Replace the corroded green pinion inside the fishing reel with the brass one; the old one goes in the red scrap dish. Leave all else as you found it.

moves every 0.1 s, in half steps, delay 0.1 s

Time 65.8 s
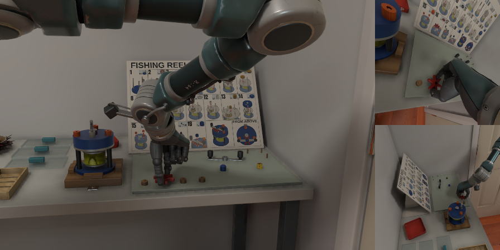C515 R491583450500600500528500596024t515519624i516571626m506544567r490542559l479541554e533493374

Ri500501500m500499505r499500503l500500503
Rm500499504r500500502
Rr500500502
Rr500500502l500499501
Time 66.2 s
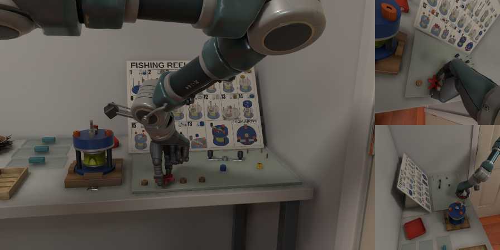C515 R491583450500600500528500596025t515519624i515574626m506544574r490541565l478540558e533493374

hold
R497494497r500499501
R497488497r500499501l501500501
R498474499
R498460499l501500501
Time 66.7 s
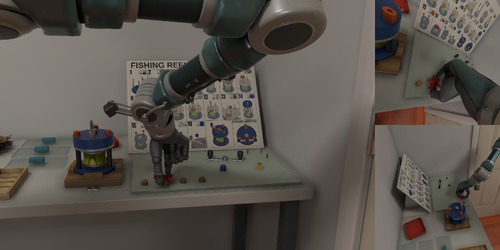C515 R491581450500600500528500596025t515519624i515574626m506544574r490540566l479540559e533492373

R499458497
R497476497
hold
hold
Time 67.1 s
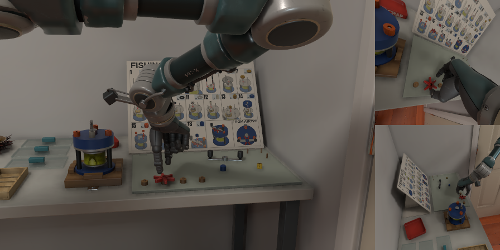C515 R491576450500600500528500596025t515519624i515574626m506544574r490540566l479540559e534491370

hold
R499498497
R499498497
Rt500497501i500504501m499500505
Rt500487502i502515502m499503522
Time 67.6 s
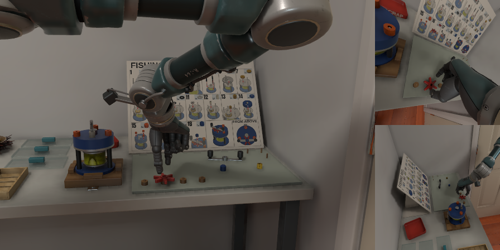C515 R491576450500600500528500596025t515519624i515574626m506544574r490540566l479540559e534491370

Rt500477500i504524500m498525542
Rt500474498i507524498m498549542
Rt500481497i507516497m501556525
Rm502535507
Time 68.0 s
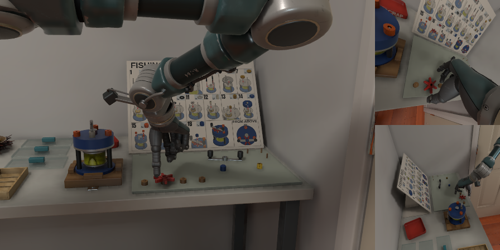C515 R491576450500600500528500596083t515493624i521601625m504579623r490540566l479540559e534491370

Rm502517500
Rm501506500
R496494499t500502501i500497501m500496500
R488476502499498502500t500505501i500495501m500495500
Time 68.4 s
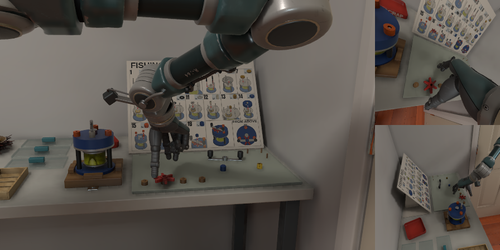C515 R491576450500600500528500596096t515488623i524606624m506606625r490540566l479540559e534491370

R481452505499496504500m500495500
R471426508499492504500t500507501i500494500m500495500
R463408511499488504500i500495500m500495500
R458398513499484504500i500495500m500495500
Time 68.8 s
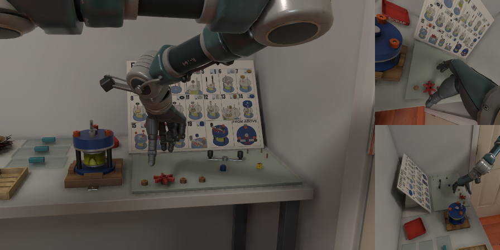C515 R486565451498600499524501597089t515494624i524598625m506597625r490540566l479540559e534490369

R454400514499484504500i500495500m500495500
R443408518499484504500i500495500m500495500
R429420521499484504500t500501499i500495500m500495500
R413444528498484506500t500503500i500495500m500495500
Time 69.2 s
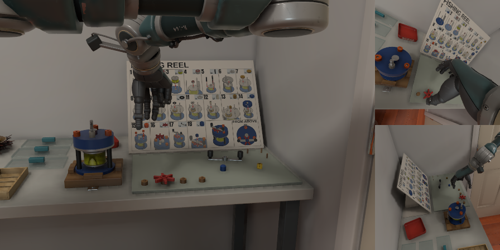C515 R476545455496600498513503599079t515497625i524591625m506591625r490540566l479540559e533489374

R406470531498486506500t500504500i500495500m500495500
R411498529499488504500t500504500i500495500m500495500e470500579
R429516521499492504500t500504500i500495500m500495500e473502560
R459516510t500504500i500495500m500495500e485500533
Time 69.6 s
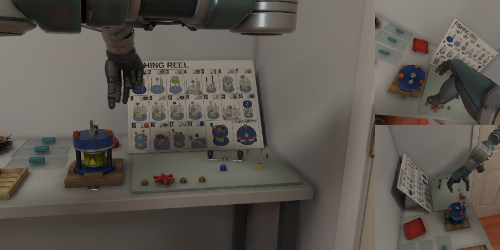C515 R458541461493600496503504600068t515502625i524585625m506585625r490540566l479540559e527489390

R485506500t500504500i500495500m500495500
R497498497t500504500i500495500m500495500
Rt500504500i500495500m500495500
Rt500504500i500495500m500495500
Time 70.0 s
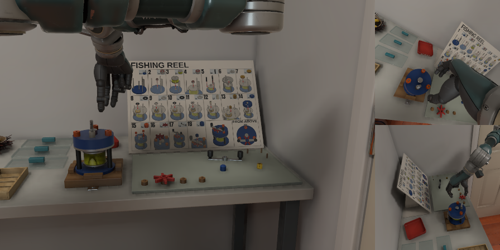C515 R455543462492600495503505600057t515507625i524579625m506578625r490540566l479540559e526489391

Rt500504500i500495500m500495500
Rt500504500i500495500m500495500
Rt500504500i500495500m500495500
Rt500505500i500495500m500495500
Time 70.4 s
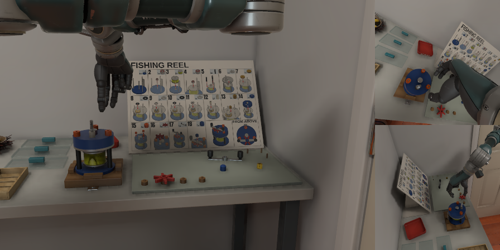C515 R455543462492600495503505600046t515511625i524572625m506572625r490540566l479540559e526489391

Rt500505500i500495500m500495500
Rt500506500i500495500m500495500
Rt500506500i500495500m501495500
Rt500506500i500495500m501495500
